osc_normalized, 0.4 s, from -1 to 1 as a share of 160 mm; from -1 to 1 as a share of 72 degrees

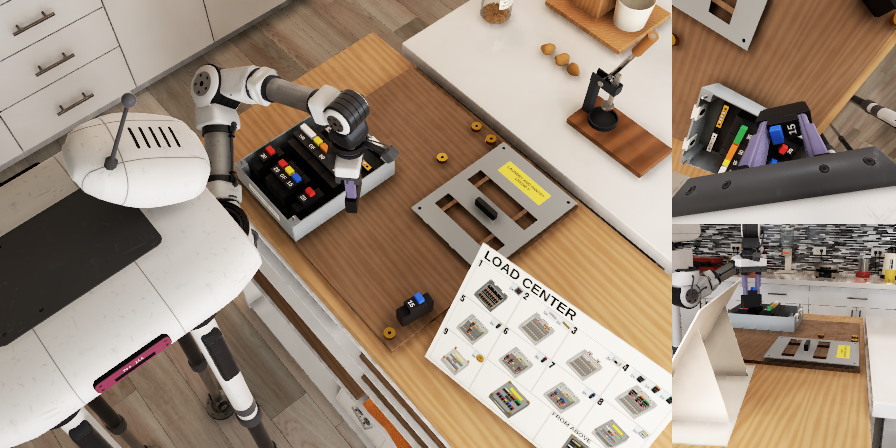R 537 -49 178, 0 0 -100, -73 -68 0, 39. Base. Camera -8 -806 1476, 30 45 -84, 78 -62 -6

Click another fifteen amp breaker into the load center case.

[-0.268, 0.533, -0.024, 0.000, 0.003, -0.410, 1.00, 0.000, 0.000, 0.000]
